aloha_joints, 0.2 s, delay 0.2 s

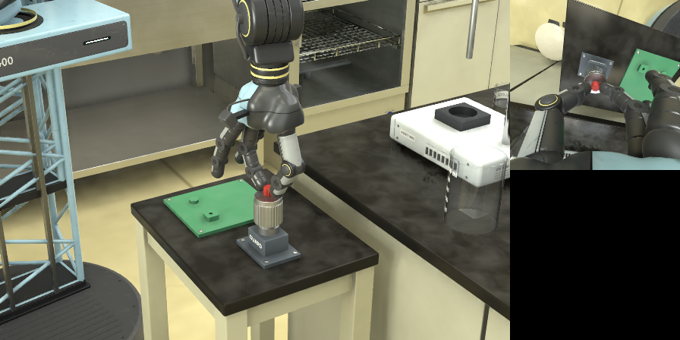R joints -40 49 -43 97 41 51 157, 747 125 125, 0 0 -100, -100 -4 0, 13, tips 0 -19 176, 30 95 176, 0 17 179, -30 105 172. Torso joints 533. Camera 1684 -682 763, -69 57 -45, 64 77 -1
[-0.693, 0.854, -0.745, 1.697, 0.717, 0.887, 2.743, 0.09, 0.000, -0.019, 0.176, 0.030, 0.095, 0.176, 0.000, 0.017, 0.179, -0.030, 0.105, 0.172, 0.533]

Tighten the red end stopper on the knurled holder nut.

[-0.605, 0.798, -0.605, 1.701, 0.580, 0.828, 2.216, 0.13, 0.000, -0.023, 0.176, 0.030, 0.097, 0.175, 0.000, 0.022, 0.179, -0.030, 0.105, 0.173, 0.533]
